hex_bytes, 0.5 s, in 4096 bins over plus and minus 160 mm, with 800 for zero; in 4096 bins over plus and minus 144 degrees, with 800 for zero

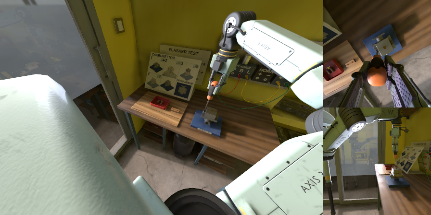R 256 294 448, 1 100 1, 54 0 -84, 31. Base. Camera 1352, 0 69 72, 100 0 0

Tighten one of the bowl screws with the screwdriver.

7FF8058007FC80386AD1E800800800
